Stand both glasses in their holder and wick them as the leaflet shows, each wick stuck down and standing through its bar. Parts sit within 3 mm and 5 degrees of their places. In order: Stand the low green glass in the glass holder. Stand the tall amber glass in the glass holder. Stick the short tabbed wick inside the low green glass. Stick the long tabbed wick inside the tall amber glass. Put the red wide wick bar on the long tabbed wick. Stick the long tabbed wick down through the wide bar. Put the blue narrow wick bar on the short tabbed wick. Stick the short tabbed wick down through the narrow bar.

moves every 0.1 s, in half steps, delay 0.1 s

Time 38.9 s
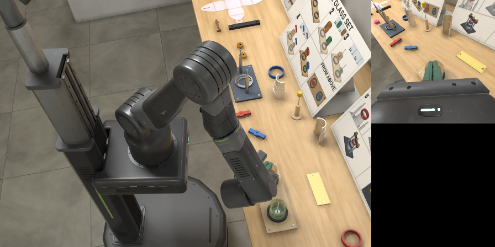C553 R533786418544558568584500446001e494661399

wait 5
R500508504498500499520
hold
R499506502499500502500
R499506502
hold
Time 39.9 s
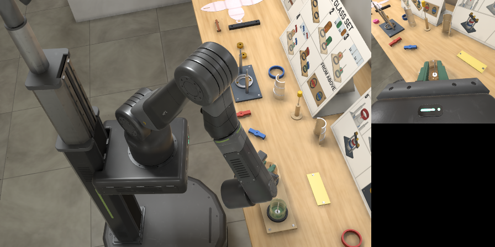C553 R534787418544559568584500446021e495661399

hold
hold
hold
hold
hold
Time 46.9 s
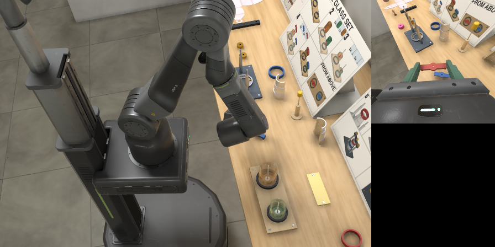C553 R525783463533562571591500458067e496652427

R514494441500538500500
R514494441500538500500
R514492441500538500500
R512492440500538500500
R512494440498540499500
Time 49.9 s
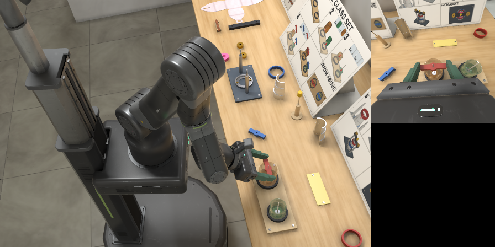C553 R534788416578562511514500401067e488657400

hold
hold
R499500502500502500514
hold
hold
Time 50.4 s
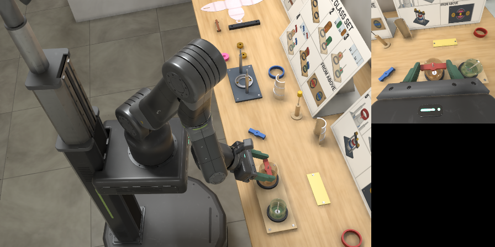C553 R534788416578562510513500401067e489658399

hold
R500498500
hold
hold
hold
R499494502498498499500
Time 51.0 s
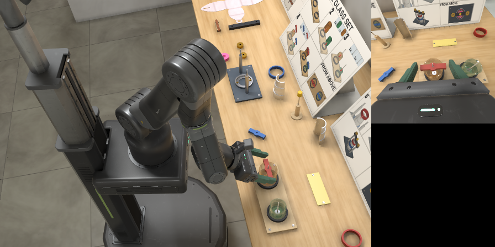C553 R534788416578562510513500401081e489658399

R497488501496498498500
R497484501498500499500
R498486499502502501500
R500490500
hold
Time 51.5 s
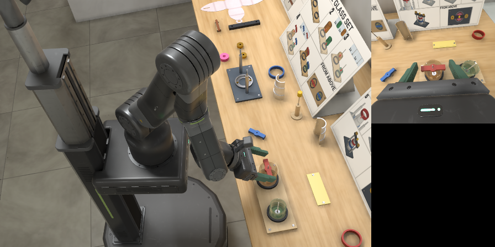C553 R534785416578562510513500401081e486655402

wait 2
R499500502500500500460
R499500502500500500460
R499500502500500500460
R499498502500500500460
R499498502500500500460
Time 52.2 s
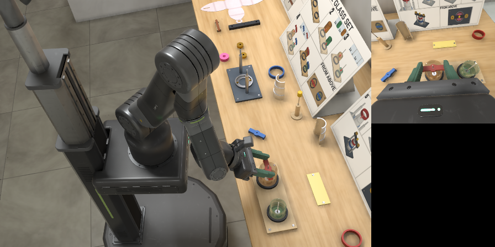C553 R534785416578562510513500401041e485654403

R499500502500500500460
hold
hold
hold
hold
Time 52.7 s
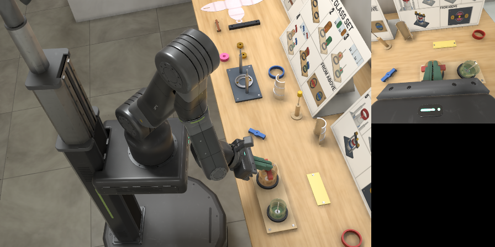C553 R534785416578562510513500401001e485654403

hold
R500500500
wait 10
R499488502
R499476502
R497478501
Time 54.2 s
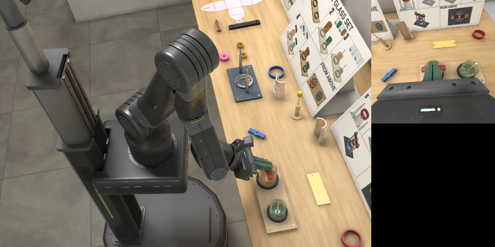C553 R534784416578562510513500401001e485654404

hold
hold
hold
R499510502
R499518502
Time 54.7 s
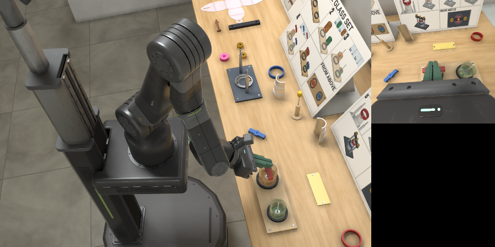C553 R534782416578562510513500401001e483652406

R499516502
R499508502500500500519
hold
hold
hold
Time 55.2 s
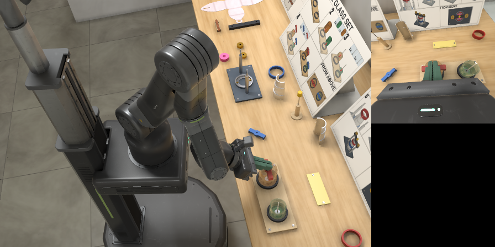C553 R534785416578562510513500401001e485654403

hold
hold
hold
hold
hold
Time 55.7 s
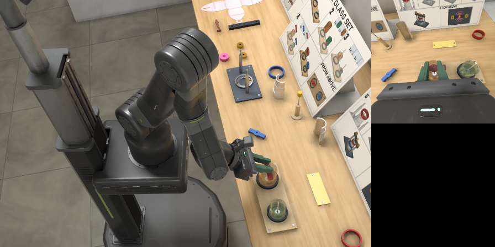C553 R534785416578562510513500401020e485654403

hold
R499500502500500500480
hold
hold
hold
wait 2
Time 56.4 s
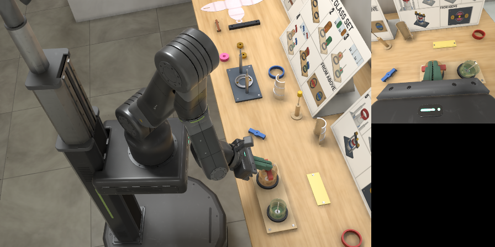C553 R534785416578562510513500401001e485654403

hold
R501500503
R501502503
hold
hold
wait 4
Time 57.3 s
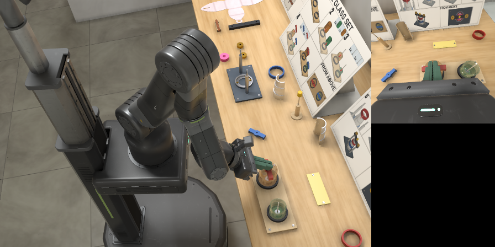C553 R534785416578562510513500401001e486654403

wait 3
R499488502
R497478501
R497480501
hold
hold
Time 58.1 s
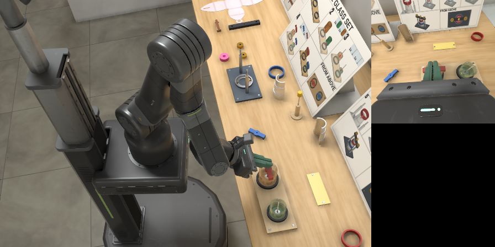C553 R534782416578562510513500401001e482651407

hold
R499510502
R501518503
R501516503
R499508502498500499519
hold
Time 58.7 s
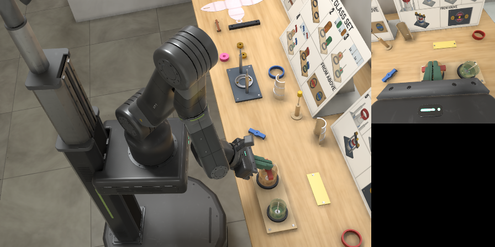C553 R534785416577562510513500401001e485654404

hold
hold
hold
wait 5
R499500502500500500480
hold
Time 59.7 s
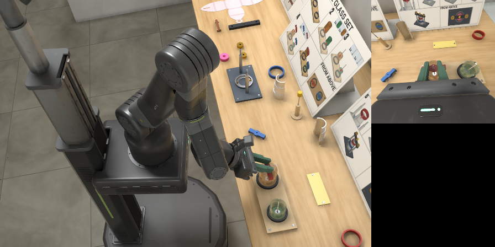C553 R534785416578562510513499401020e486654403

hold
hold
hold
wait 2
R500502500
hold
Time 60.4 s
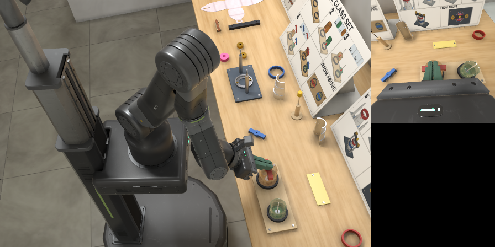C553 R534785416578562510513500401001e486655403

R502502501
hold
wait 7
R500488500
R500476500
R497480501
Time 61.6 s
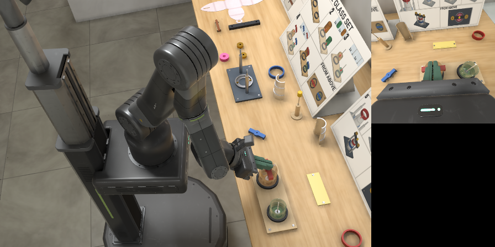C553 R535783416578562510513500401001e485654404

hold
hold
hold
R499508502
R498516504
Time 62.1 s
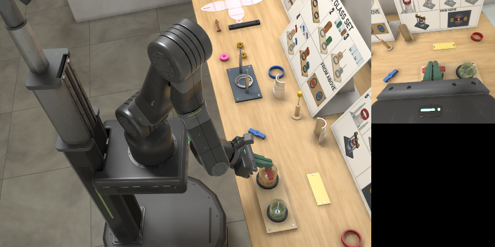C553 R534782416578562510513499401001e482651407

R499516502
R499508502500498500519
R499502502
hold
hold
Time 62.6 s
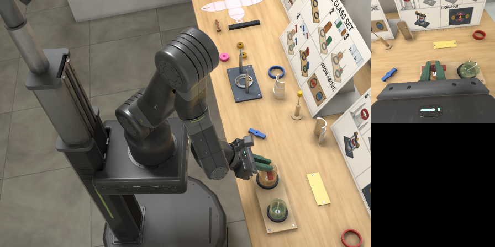C553 R534785416577562511514500401020e485654403

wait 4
R499500502503500499500
R500500500504500500500
R500500500502502501500
R499500502497500501500
hold
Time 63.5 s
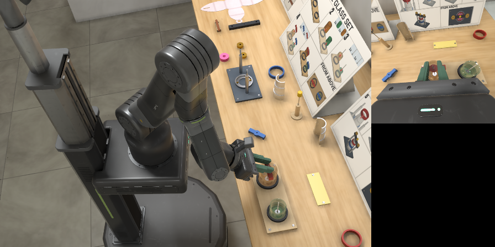C553 R534785416578562511513501401020e485654403

R499500502498500499500
hold
hold
R500498500500500500480
hold
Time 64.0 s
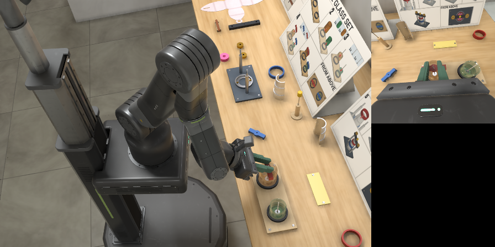C553 R534785416578562511513500401020e486655403

hold
hold
hold
hold
R499500502
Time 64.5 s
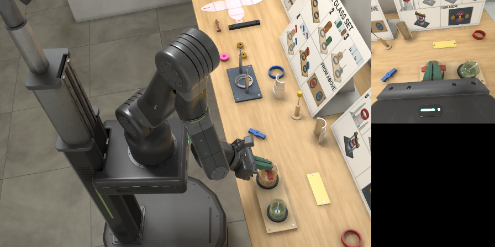C553 R535785416578562511513500401001e486654403

hold
R499502502
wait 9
R499488502
R499476502
R499480502
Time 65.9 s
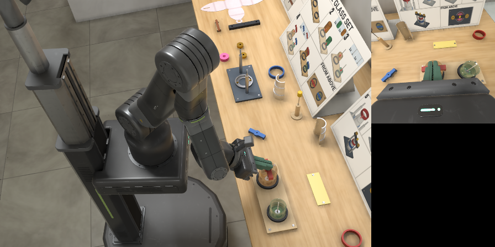C553 R534784416578562511513500401001e485654404

R497492501
hold
hold
R499506502
R499514502
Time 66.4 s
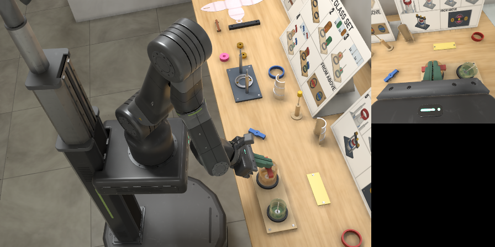C553 R534782416578562511513500401001e483652406

R500512500
hold
R499498502
hold
hold
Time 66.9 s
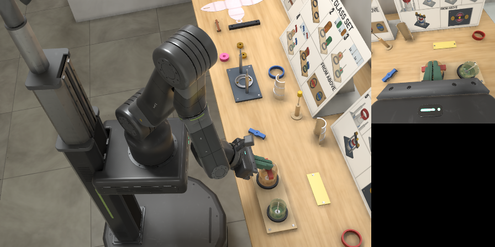C553 R535784416578562511513500401001e484653404

hold
R499500502500500500519
hold
hold
hold
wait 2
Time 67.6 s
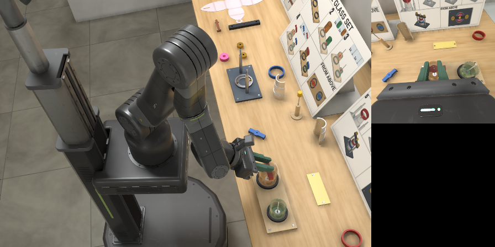C553 R535784416577562511513500401020e485653404

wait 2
R494478504500498500500
R486462512500494500513
R485476537499480497500
R489502563501468498525
R492516572500462500500
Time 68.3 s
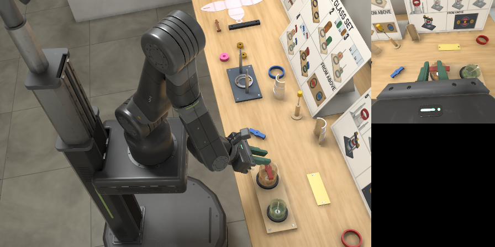C553 R532780421577562518524500403024e479649410

R490518576500460500522
R488518575500460500500
R486518574500460500512
R486520574501460498500
R487520573503462499513
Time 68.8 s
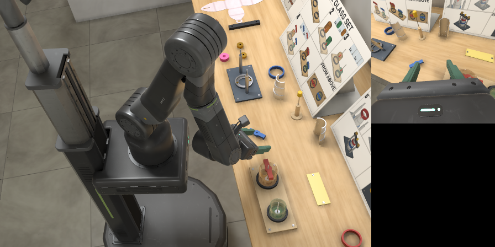C553 R529785443563561547560500420069e493655412

R486520570502462501500
R486522566500462500500
R490530546500468500500
R493534521500478500500
R496524505501488498500
